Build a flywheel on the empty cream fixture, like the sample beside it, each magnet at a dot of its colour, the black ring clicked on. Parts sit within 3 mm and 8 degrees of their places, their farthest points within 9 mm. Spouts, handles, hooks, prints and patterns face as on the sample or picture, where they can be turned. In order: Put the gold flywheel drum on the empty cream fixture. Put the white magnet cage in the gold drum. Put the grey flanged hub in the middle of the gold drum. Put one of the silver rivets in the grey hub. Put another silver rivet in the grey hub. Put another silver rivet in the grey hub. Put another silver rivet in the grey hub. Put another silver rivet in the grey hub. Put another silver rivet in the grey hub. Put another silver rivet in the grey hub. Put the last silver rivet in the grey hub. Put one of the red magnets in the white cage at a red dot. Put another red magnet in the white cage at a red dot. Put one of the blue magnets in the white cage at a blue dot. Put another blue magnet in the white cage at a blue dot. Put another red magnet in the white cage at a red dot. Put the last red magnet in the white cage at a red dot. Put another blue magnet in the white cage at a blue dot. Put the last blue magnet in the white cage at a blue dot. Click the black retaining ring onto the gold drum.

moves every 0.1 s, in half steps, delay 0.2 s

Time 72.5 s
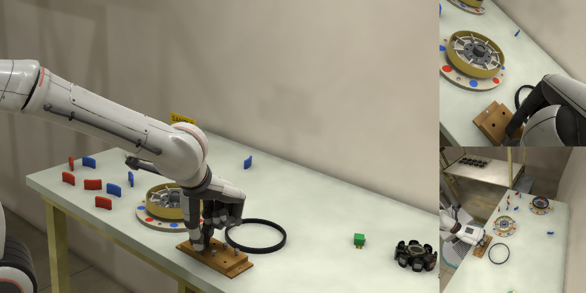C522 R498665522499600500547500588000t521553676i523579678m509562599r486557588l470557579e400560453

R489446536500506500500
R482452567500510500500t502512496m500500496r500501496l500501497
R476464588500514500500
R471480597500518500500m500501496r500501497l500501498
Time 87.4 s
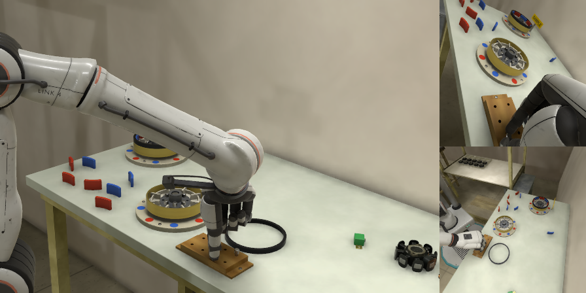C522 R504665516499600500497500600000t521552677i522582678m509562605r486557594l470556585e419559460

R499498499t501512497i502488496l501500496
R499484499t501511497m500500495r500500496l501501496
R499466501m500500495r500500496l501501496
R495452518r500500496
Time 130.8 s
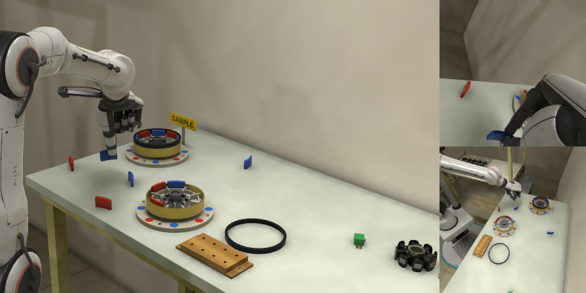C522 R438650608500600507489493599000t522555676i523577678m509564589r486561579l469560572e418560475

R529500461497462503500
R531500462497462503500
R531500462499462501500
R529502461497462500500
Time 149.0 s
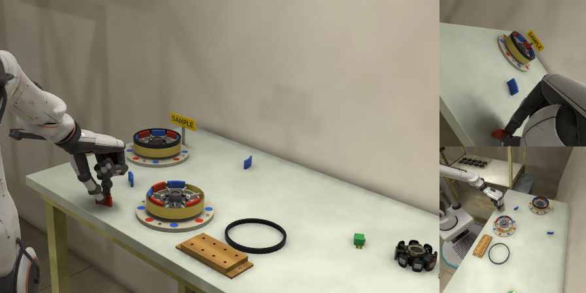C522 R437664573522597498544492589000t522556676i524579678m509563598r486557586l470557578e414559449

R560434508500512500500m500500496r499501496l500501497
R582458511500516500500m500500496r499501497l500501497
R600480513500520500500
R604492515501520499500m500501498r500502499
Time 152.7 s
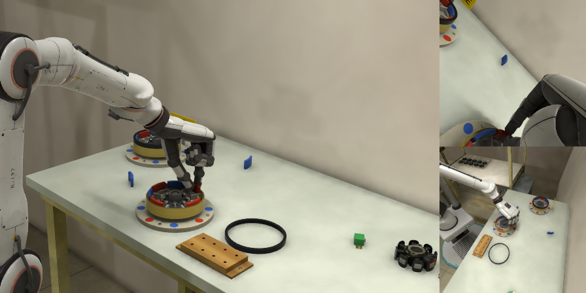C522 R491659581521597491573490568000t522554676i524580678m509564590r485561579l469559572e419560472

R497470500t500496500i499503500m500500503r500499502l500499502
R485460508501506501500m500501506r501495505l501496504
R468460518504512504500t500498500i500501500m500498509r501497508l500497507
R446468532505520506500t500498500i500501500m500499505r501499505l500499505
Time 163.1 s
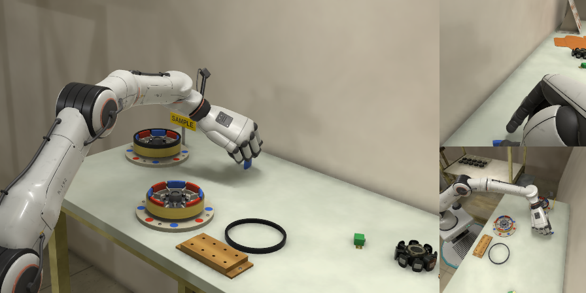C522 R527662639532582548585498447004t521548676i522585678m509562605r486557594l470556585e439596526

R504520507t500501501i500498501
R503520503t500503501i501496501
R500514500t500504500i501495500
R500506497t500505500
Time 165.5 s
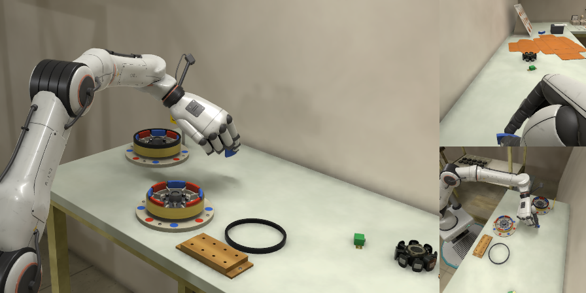C522 R513649614546581537563499422000t521554676i523577678m509563589r486560580l469559573e430581515

R444500403499538501500
R442500401499538501500
R442502401497538503500
R444502403497538503500
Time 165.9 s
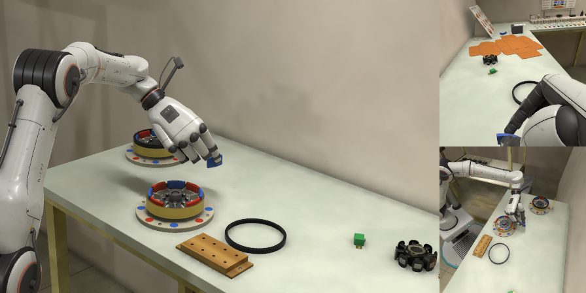C522 R500648591555580522537500407000t521555676i523577678m509563589r486560580l469559573e424573507

R445502404497538503500
R445500404499538501500
R449504409499538501500
R459516427499530501500
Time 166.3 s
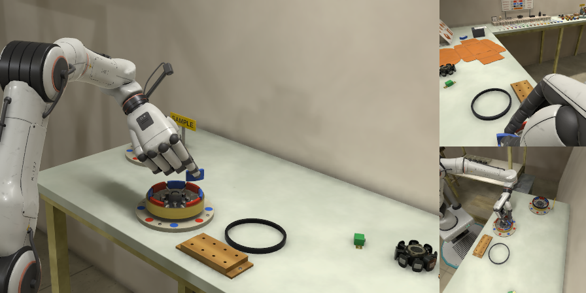C522 R489648572558581509515500401000t521555676i523577678m509563589r486560580l469559573e422570501

R473530452497520503500
R486530472497512503500
R495522488499506501500
hold
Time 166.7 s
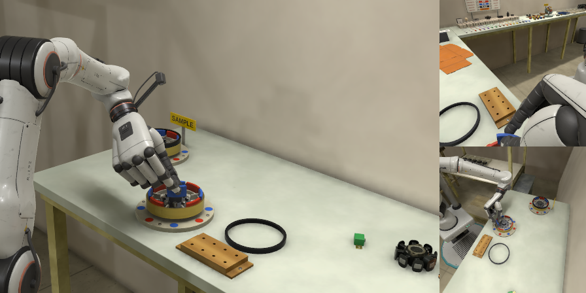C522 R480651556559581497495500400000t521555676i523577678m509563589r486560580l469559573e421567496

R500502497
hold
hold
hold
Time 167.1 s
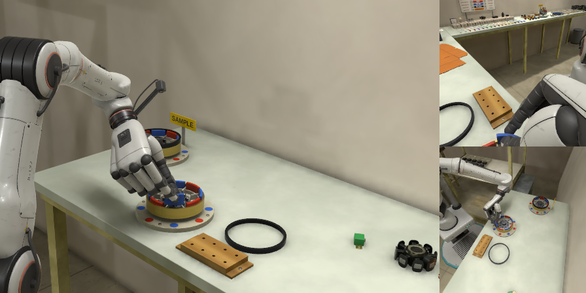C522 R480654555558581495492499400000t521555676i523577678m509563589r486560580l469559573e421568497

R500502497499502501500
R501504499
R501506499
R500508497t502511496m500501500r499501499
R500510497
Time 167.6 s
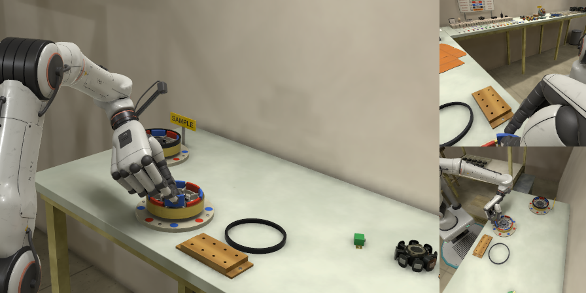C522 R480655555558581494491498400000t521555676i523577678m509563589r486560580l469559573e422568498

R500508497
R499506496
R499506496
R500506497
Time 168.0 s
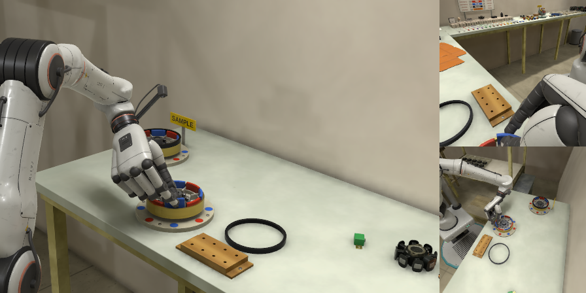C522 R480658555558581494491498400000t522555676i523577678m509564589r485561579l469559572e422568499

R500506497
R500504497
hold
hold
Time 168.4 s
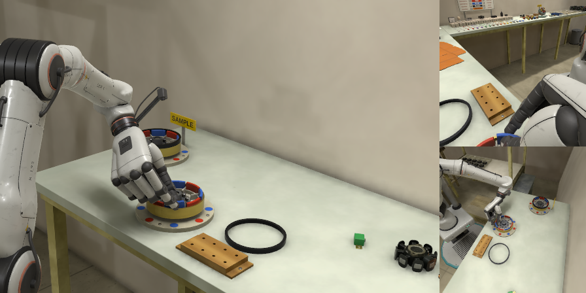C522 R480659554558581494491498400000t522555676i523577678m509564589r485561579l469559572e422569499

hold
Rt501506498i501495498
R499498499500498500500t501500500i500499500
Rt500499500i500501500
Rt500498500i500501500
Rt500498500i500502500
R501496499t500498500i499503500
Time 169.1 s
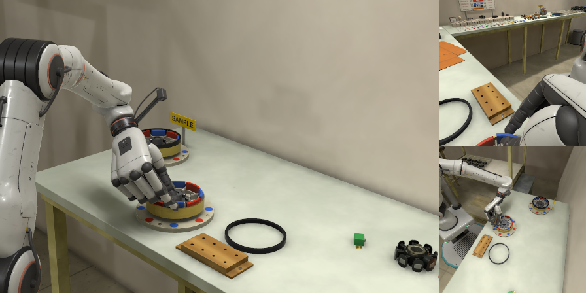C522 R480659555558581494492498400000t522553676i523579678m509564589r485561579l469559572e422568499

R500484497t500497500i499504500m500500501r500500501l500500501
R504470496i499504500m500497505r500500504l500499502
R522460491501498507500i499504500m500499505r500498505l501497508
R545460487500494516500t500497500i499504500m500499509r500497509l501498505
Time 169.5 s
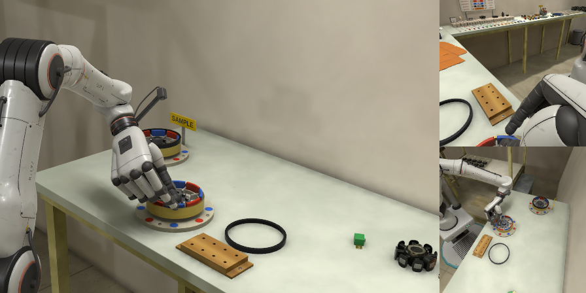C522 R480657554558581494492498400002t521550676i523582678m509564590r485560580l468559573e422568498

R570466483501490526500t500492500i499509500m500500506r500498507l502497505
R589476480501486531500t500487500i499513500r500501505l501498504
R595488478499486533500t500484500i499516500m500500503r500500503
R596498476498486531500t500484500i500515500m500500503r500500503l501500502
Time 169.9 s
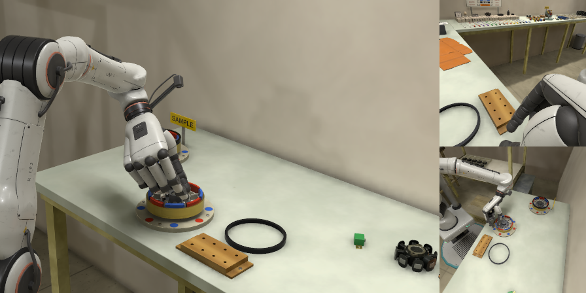C522 R491650552545589498498498400011t521544676i522589678m509562599r486558590l470555580e426566492

R598508478498486531500m499500503l501501502
R596516479498486531500m499500503r500499502
R596530479497486532500m500500503
R589542480497486530500
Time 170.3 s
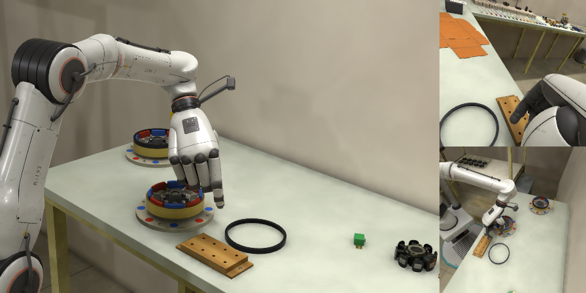C522 R508650548524597500507498400036t521527676i522606678m509562602r486558593l470555583e433568493

R566548484497490521500m500500501
R542546490498494513500
R520534496
R506520498
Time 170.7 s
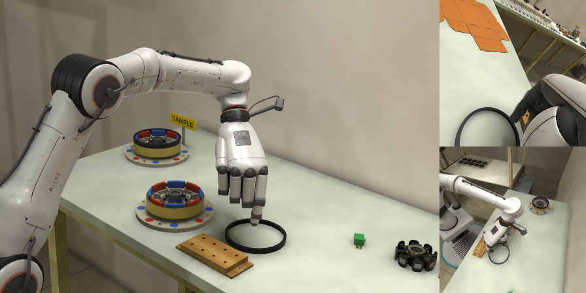C522 R525659545501600499517499401038t521525676i522607678m509562605r486557594l470555584e447576499

R499508499500498497500
hold
hold
hold
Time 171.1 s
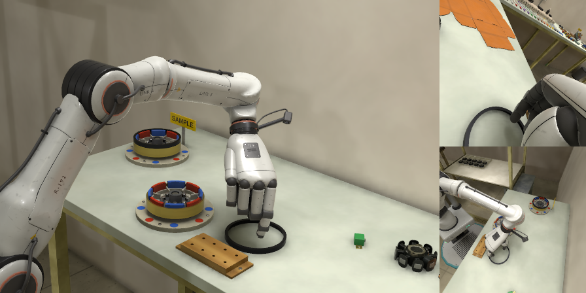C522 R528664544499600498518498402038t521525676i522607678m509562605r486557594l470555584e450578501

Rt500495500i500506500
Rt500489500i500511500
Rt500485500i499516500
Rt500483500i499517500
Rt500483500i500517500
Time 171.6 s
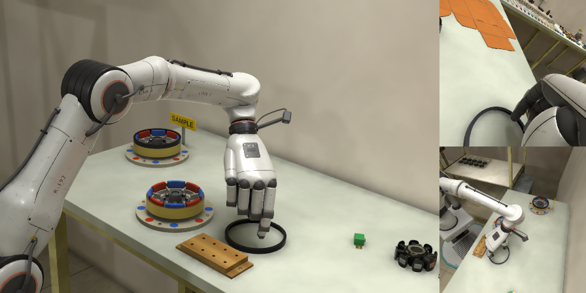C522 R528664544500600498518498402050t521518676i522615678m509562605r486557594l470555584e450578501

Rt500482500i500516500
Rt500483500i500516499
Rt500486499i500512498
hold
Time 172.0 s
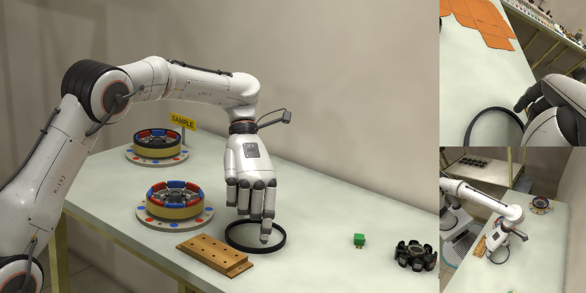C522 R528664544500600498518498402080t521498676i521636678m509562605r486557594l470555584e450578501

hold
hold
hold
R499502499
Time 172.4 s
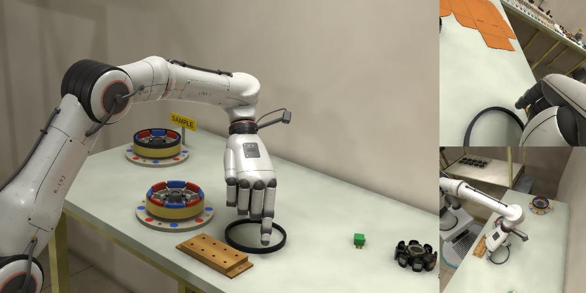C522 R528664544500600498518498402098t521484675i521644678m509562605r486557594l470555584e450578501

R499506499
R497510497
R497512497
R499516499
R500518497
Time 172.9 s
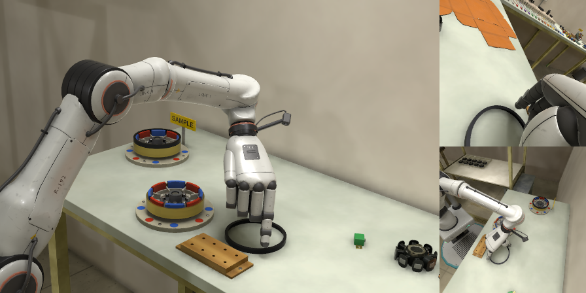C522 R528666544500600498518498402098t521484675i521644678m509562605r486557594l470555584e450578501

R500518497
R499516499
R499514499i500505498
R499510499
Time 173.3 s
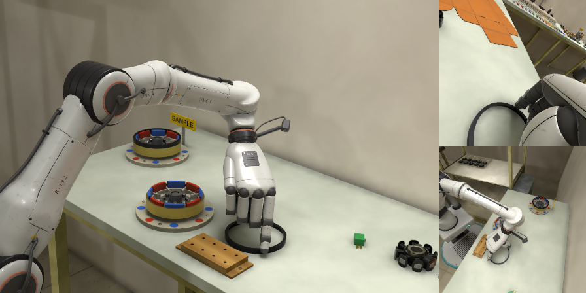C522 R528670544500600498518498402098t521484675i521644678m509562605r486557594l470555584e451579502

Ri501506498
R497506497i501507498
Rt501510502i501501500
hold
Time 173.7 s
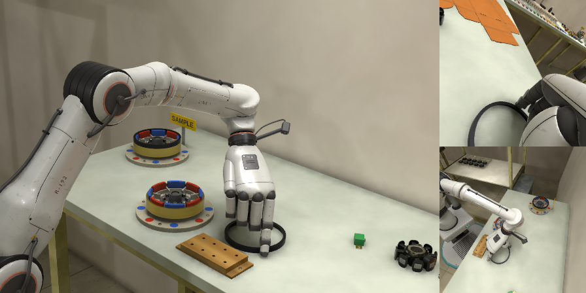C522 R528671544500600499518499402098t521484675i521645677m509562605r486557594l470555584e451579502

Ri500499500
Rt500510501
Rt500510502
Rt501506502i500498501
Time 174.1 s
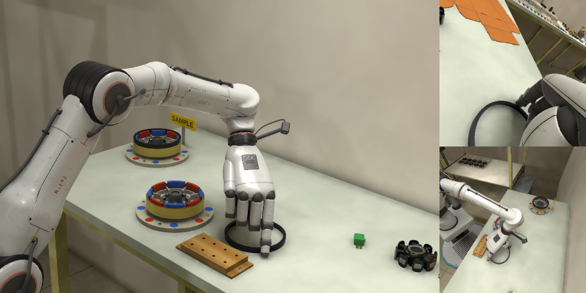C522 R528671545500600499518499402098t521486675i522648676m509562605r486557594l470555584e451579502

Rt501509503i500494502m500500499r500500499
R499506496t501512503i500491503m500500495r500500496l500500497
Rl501500496
Rm500500495r500500496l501501496
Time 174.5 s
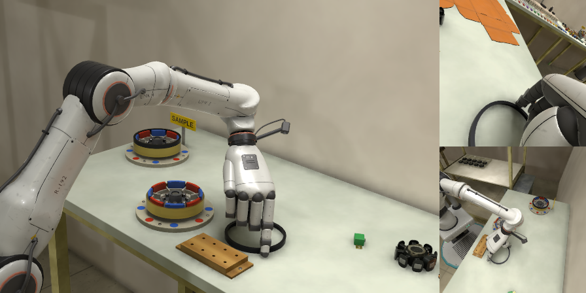C522 R528671544500600499519499402096t521487676i522647677m509562605r486557594l470555584e451579502

Rm500500496r500500496l501501496
Rt501512502m500500496r500500496
Rm500500496r500501496l500501497
R499506496m501500496r500501496l500501497
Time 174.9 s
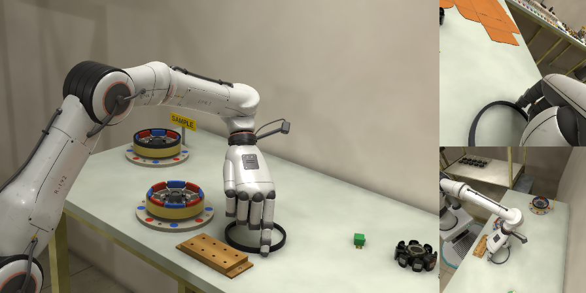C522 R528671544500600499519499402094t521488676i521645677m509562598r486557588l470556579e451579502

R499504496i500492502m501500496r500501496l500501497
R499502496t501513502m500501496l500501497
R499500496r499502498l500501498
hold
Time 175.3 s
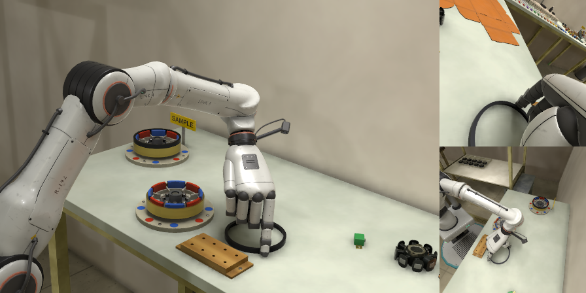C522 R528671544500600499519499402094t521488676i521645677m509562593r486558583l470557575e451579502

R499498496
Rr500502499l500501500
R497496497
R497494497
R499492496500500500500
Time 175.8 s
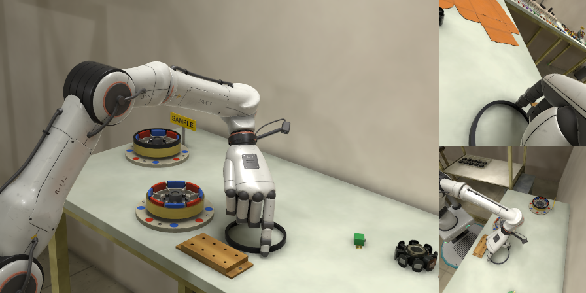C522 R528671544500600499518499402093t521490676i521646677m509563591r486561581l469559573e451579502

R500486497t499510502i500491503
R500478497
R496466501
R487452503
